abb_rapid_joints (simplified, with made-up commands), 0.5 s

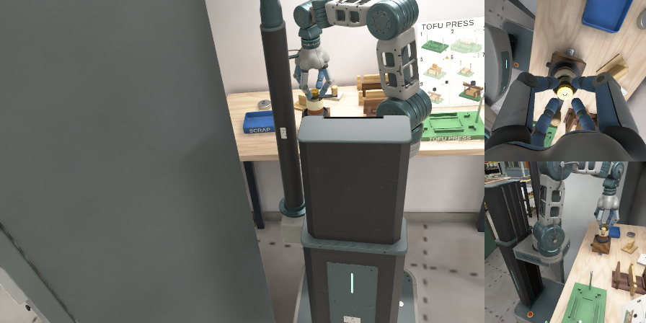R joints 47 -101 4 101 1 75 76, 375 151 175, 0 0 -100, 92 -40 0, 42, tips 0 -30 157, 31 0 158, 0 31 158, -31 0 158. Torso joints 545. Base. Camera -867 -30 891, 73 29 -62, 24 -96 -17
MoveAbsJ [47.3,-101.1,3.9,101.1,0.8,74.9,76.4], v10, fine, tool0;
g_MoveTo 41.8;
Set_thumb [0.0,-30.2,157.5];
Set_index [30.6,0.0,157.5];
Set_middle [0.0,30.6,157.6];
Set_ring [-30.6,0.0,157.6];
Set_torso [545.2];
Set_base [0.0,0.0,0.0];

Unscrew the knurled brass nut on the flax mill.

MoveAbsJ [47.4,-101.2,3.8,101.2,0.7,74.9,76.6], v10, fine, tool0;
g_MoveTo 26.8;
Set_thumb [0.0,-21.6,157.5];
Set_index [22.5,0.0,157.6];
Set_middle [0.0,22.5,157.6];
Set_ring [-22.4,0.0,157.6];
